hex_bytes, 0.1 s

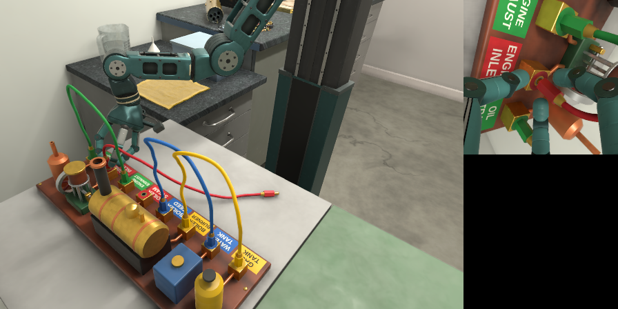R -286 514 631, -29 78 -55, -59 -60 -54, 31, tips 0 -23 152, 21 12 152, -21 12 152. Base. Camera 581, 3 61 80, 100 -5 0

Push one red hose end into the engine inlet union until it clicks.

80C8207DC85D7B67DDCAD800800800800800800800800800800800800
